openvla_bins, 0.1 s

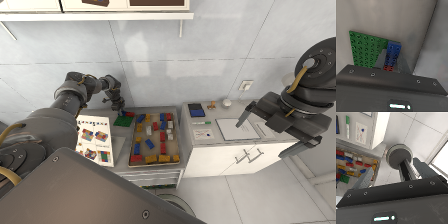R 263 72 321, 0 69 73, 60 58 -55, 110. L -369 4 900, 0 68 73, 13 -73 67, 30. Base. Camera 687, 0 -69 -73

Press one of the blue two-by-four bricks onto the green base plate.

128 128 128 128 128 128 255 127 131 132 128 128 128 45 128 128 128
